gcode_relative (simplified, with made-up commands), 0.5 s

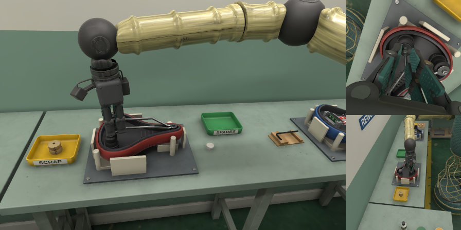R 611 363 126, 0 -5 -100, 100 8 -1, 18. Camera 87 383 511, 78 -27 -56, -30 -95 5

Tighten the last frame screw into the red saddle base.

G91 G1 X10.3 Y7.0 Z-0.2 A0.4 B-0.6 C55.1 S17.8
